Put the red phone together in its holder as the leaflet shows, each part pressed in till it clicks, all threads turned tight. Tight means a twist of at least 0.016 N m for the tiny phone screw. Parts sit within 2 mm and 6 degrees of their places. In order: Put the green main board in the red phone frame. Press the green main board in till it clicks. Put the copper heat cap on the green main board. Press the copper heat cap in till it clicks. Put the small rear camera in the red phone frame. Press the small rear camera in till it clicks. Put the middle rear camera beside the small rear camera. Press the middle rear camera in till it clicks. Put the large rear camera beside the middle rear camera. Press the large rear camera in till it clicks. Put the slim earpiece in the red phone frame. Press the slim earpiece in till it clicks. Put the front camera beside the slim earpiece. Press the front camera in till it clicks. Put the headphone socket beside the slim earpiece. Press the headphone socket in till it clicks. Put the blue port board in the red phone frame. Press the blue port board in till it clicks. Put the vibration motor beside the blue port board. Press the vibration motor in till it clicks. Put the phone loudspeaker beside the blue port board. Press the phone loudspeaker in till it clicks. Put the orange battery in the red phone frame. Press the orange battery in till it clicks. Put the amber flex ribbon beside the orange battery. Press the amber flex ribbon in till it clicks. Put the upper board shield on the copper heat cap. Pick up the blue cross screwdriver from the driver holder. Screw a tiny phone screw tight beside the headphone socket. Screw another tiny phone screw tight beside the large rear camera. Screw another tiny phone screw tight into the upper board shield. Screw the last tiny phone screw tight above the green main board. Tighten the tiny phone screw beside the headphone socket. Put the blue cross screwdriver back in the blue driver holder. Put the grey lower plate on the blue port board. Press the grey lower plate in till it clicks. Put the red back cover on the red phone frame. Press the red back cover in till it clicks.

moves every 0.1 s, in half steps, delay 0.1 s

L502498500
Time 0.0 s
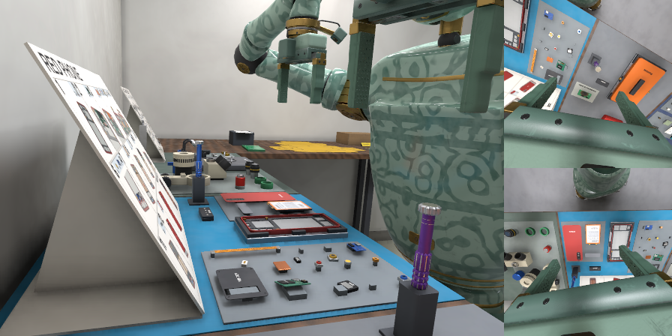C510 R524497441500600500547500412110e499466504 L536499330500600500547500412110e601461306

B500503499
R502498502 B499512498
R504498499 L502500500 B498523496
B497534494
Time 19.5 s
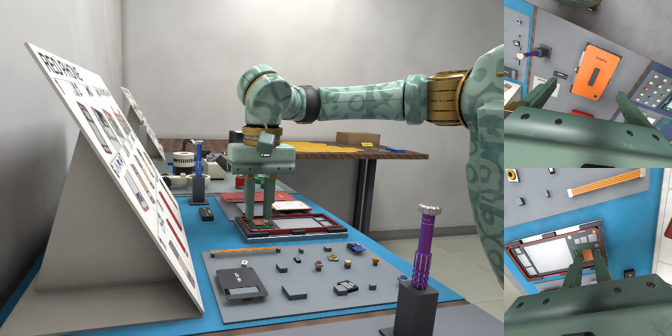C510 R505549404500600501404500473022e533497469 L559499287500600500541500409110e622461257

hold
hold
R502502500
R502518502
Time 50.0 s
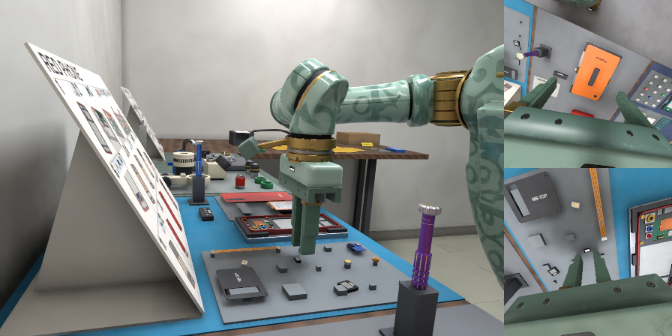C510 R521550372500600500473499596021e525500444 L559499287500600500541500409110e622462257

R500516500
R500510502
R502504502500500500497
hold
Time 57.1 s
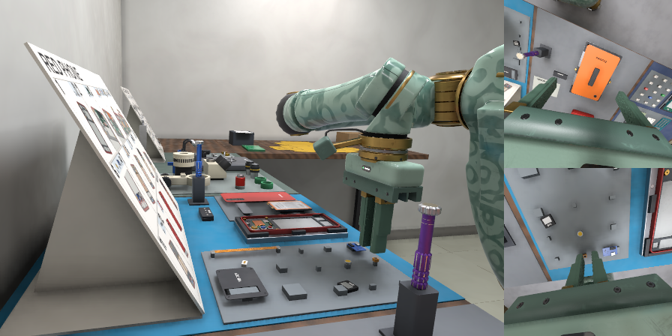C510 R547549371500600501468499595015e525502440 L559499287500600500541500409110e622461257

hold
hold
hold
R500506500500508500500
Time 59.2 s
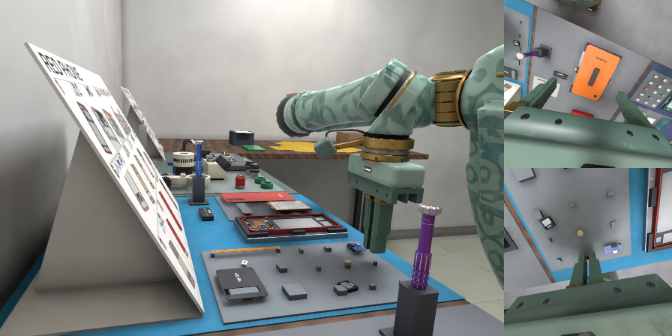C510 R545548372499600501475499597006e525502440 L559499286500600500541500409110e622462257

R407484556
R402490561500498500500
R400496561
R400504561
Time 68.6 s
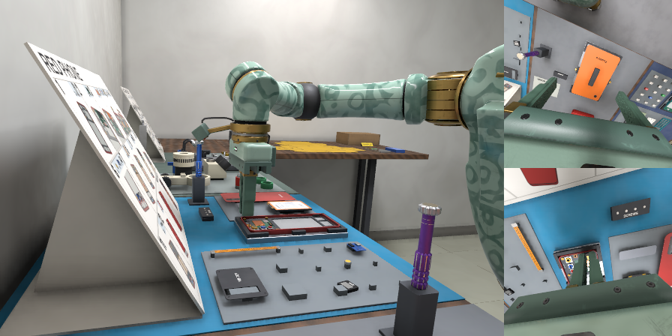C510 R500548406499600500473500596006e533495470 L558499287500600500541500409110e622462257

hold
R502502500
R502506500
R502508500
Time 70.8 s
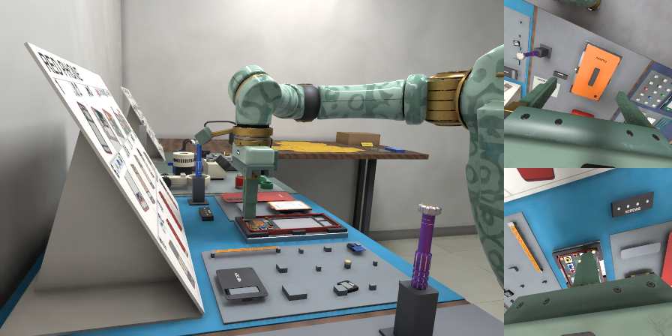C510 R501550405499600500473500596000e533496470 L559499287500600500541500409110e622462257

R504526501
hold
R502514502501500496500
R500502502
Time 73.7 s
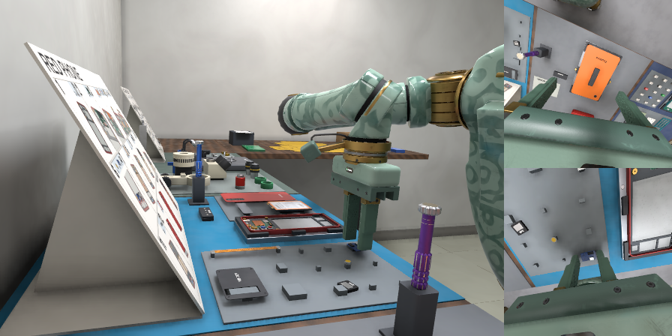C510 R544552383500600500472500596032e527503452 L559499287500600500541500409110e622462257

R500504502500498500497
hold
R502500500500500502497
hold
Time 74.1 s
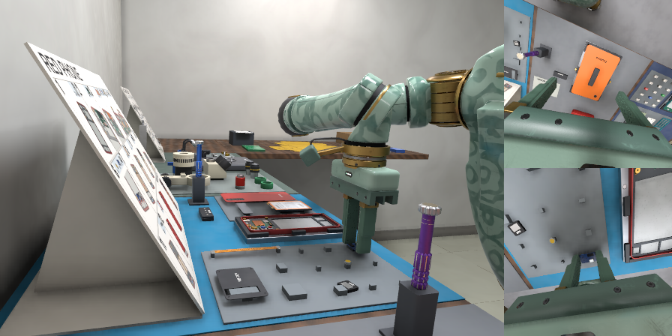C510 R544553383500600500471500596028e527504452 L559499287500600500541500409110e622462257

R502498500500500500497
hold
hold
hold
R500486502
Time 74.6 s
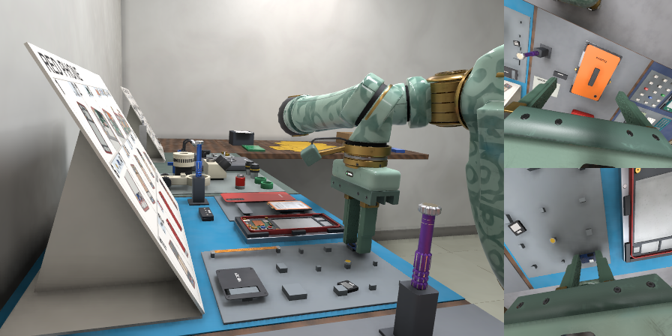C510 R544553383500600500471500596027e527504452 L559499287500600500541500409110e622462257

R499470506
R494464527
R486468555500502500500
R478480582
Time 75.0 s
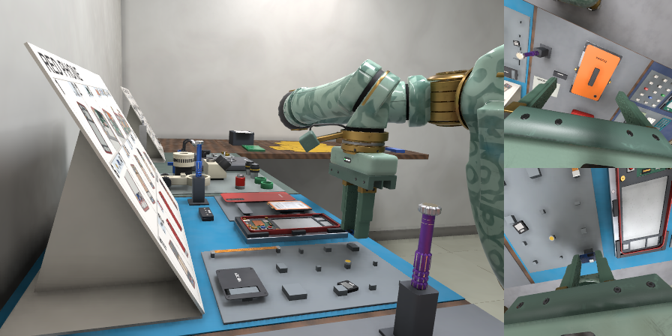C510 R543547386500600500471500596027e528501454 L559499286500600500541500409110e622462257

R474492597500502500500
R477508588500502500500
R484520569
R491516538
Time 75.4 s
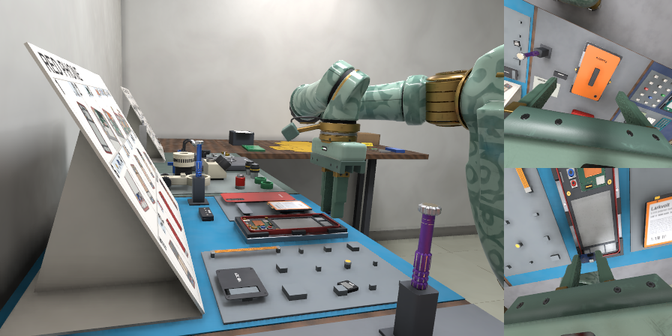C510 R538547405500600500473500596027e536498475 L559498287500600500541500409110e622462257

R498506512
hold
hold
R502508500
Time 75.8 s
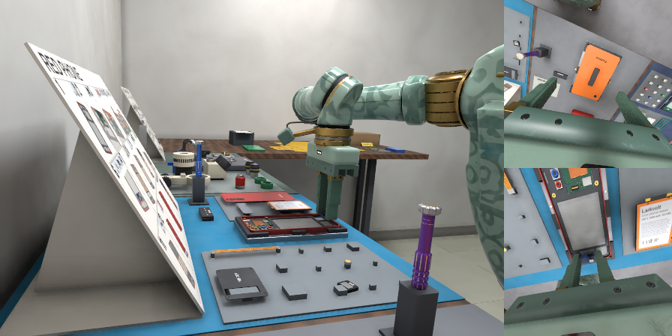C510 R537548408500600500473500596027e539498480 L559499287500600500541500409110e622462257

R502516500500502500500
R500514500
R500508502
hold
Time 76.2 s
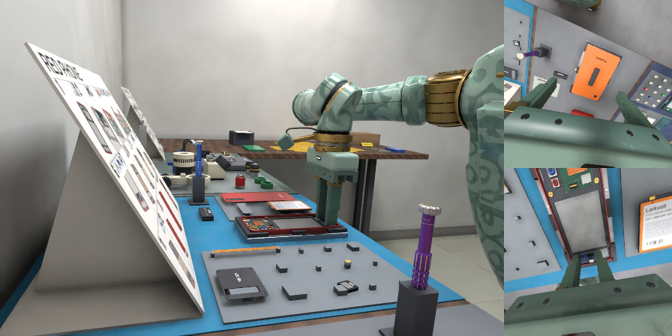C510 R537551408500600500473500596027e539499480 L558499287500600500541500409110e622462257

R502500500500500500505
R500500500
R500500500
hold
hold
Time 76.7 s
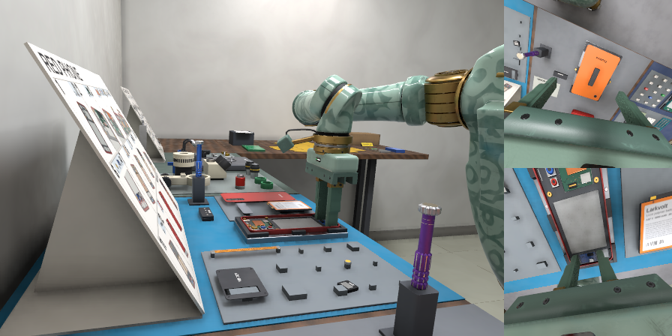C510 R537551408500600500474500596032e539499480 L559499287500600500541500409110e622462257

hold
R502490500
R500482502
R501486504
R501496506500500500468
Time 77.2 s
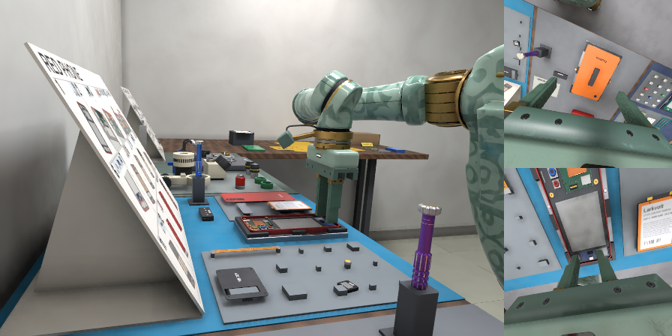C510 R537549408500600500473500596032e539498480 L559499287500600500541500409110e622462257

hold
hold
R500498500
R500500500
R502516500
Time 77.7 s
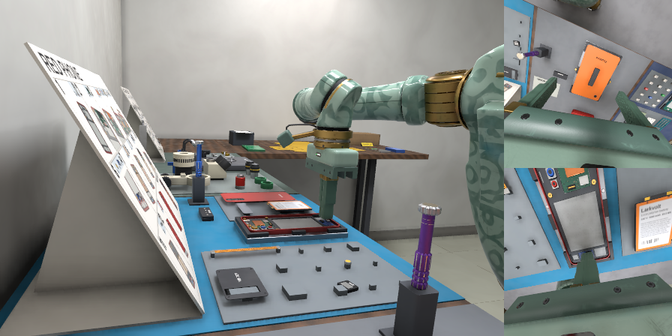C510 R537549409500600500473500596000e540498481 L559499287500600500541500409110e622462257

R504532501
R502526502
hold
R502512502
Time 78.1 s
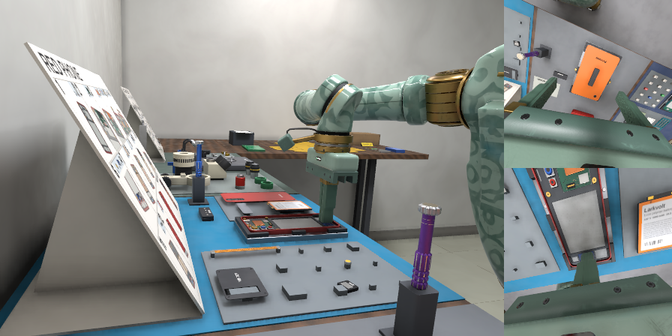C510 R537551409499600500473500596000e540499481 L559498287499600500541500409110e622461257

R500502502
R500500502
hold
hold
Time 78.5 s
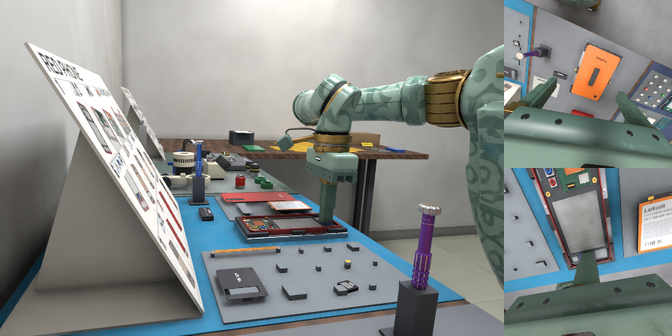C510 R537551409500600500473500596000e540499481 L559499287500600500541500409110e622462257

hold
R500490502
R501480496500500500518
R502474469
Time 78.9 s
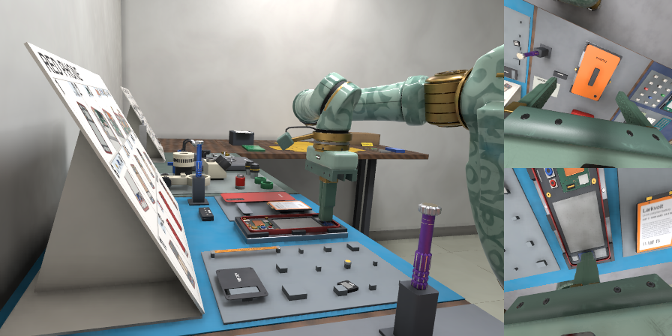C510 R537550409500600500473500596000e540499481 L558499287500600500541500409110e622462257

R501474439
R499480411
R500486391
R501498383
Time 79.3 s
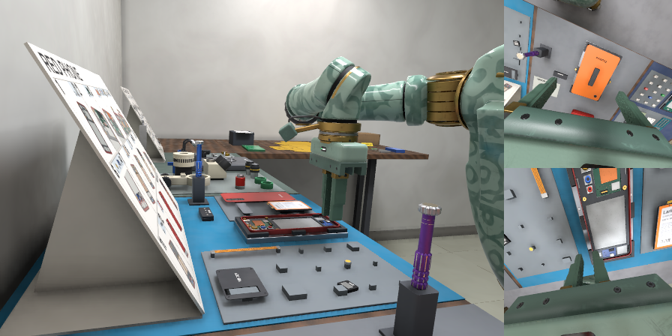C510 R537545394500600500473500596018e532498468 L558499287500600500541500409110e622461257

R501510385
R501520401
R501524425
R500516460498500502500
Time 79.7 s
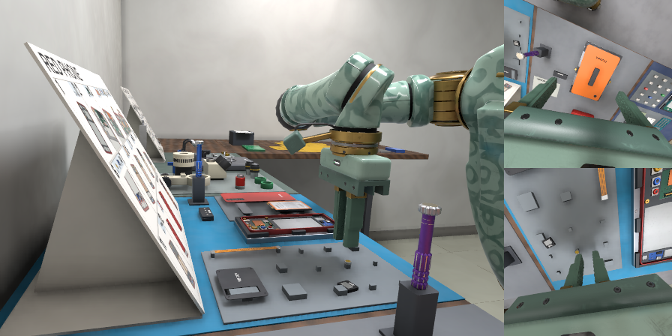C510 R536548371500600501473499596018e525500443 L558499286500600500541500409110e622461257

R500504486
hold
hold
R500506502
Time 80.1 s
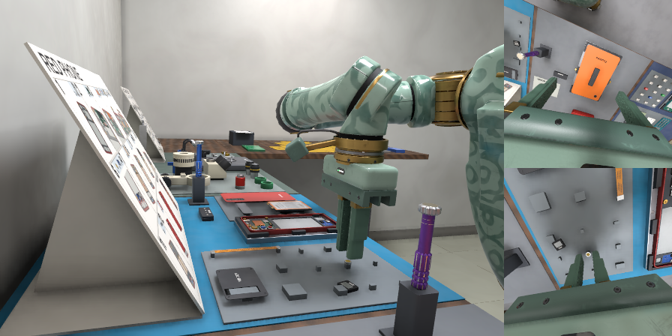C510 R536549368499600500473499596018e525501438 L559498287500600500541500409110e622461257

R500512502
R500512502
R502510502
R502508500
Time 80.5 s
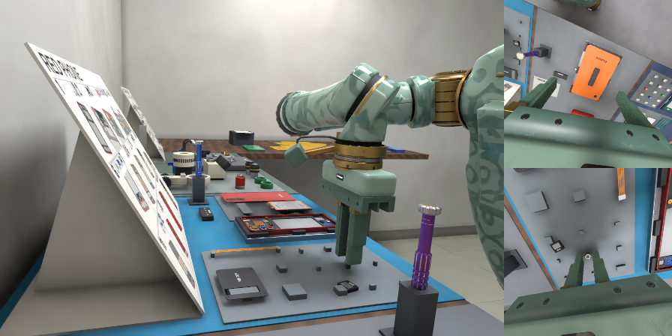C510 R536551368499600500473500596018e525502438 L559499287500600500541500409110e622462257

R500504500500500500497
hold
R500498502500500500497
hold
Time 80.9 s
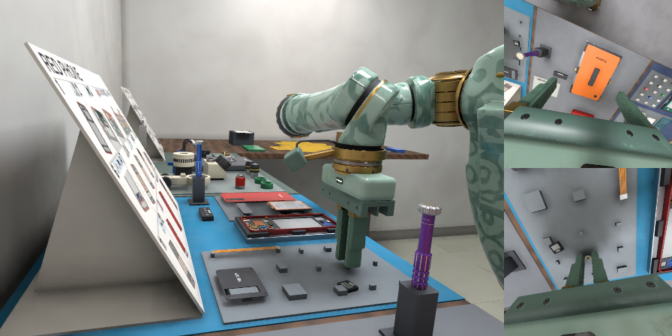C510 R536552368500600500473500596012e525503438 L559499287500600500541500409110e622462257

R502498500500500500497
R502500500
R500500500500500500497
hold
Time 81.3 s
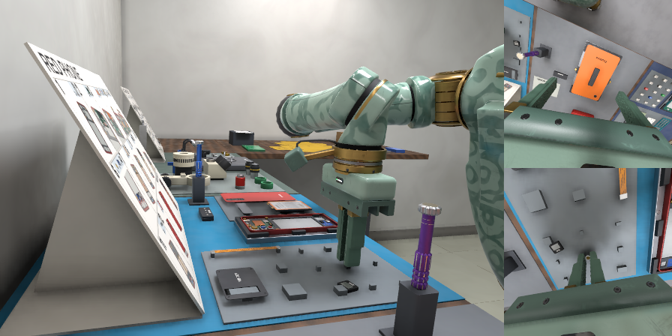C510 R536552368500600500473500596009e525503438 L559499287500600500541500409110e622462257

hold
hold
R502486502
R503472506
R502468526
